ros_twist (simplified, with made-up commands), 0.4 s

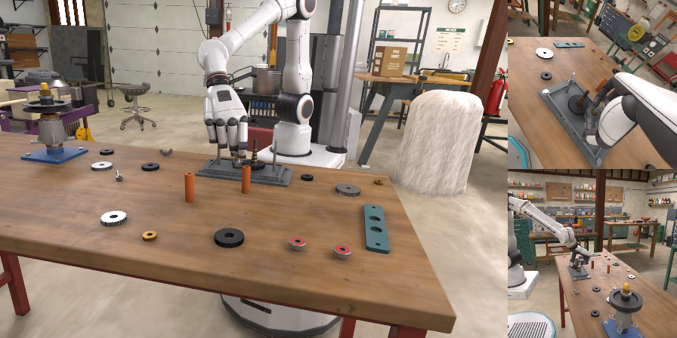R 512 13 49, -10 11 -99, 77 64 -1, 17, tips 25 40 155, 24 92 156, 9 64 89, -14 60 80, -31 59 73. Base. Camera 1264 430 334, -84 -41 -35, -46 89 5

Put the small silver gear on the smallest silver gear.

twist: {linear: {x: 0.000, y: 0.000, z: -0.041}, angular: {x: 0.00, y: 0.00, z: 0.00}}
gripper: {position: 0.002}
thumb: {thumb_x: 0.000, thumb_y: 0.000, thumb_z: 0.000}
index: {index_x: 0.000, index_y: 0.000, index_z: 0.000}
middle: {middle_x: 0.000, middle_y: 0.000, middle_z: 0.000}
ring: {ring_x: 0.000, ring_y: 0.000, ring_z: 0.000}
little: {little_x: 0.000, little_y: 0.000, little_z: 0.000}
cmd_vel: {linear: {x: 0.000, y: 0.000}, angular: {z: 0.000}}
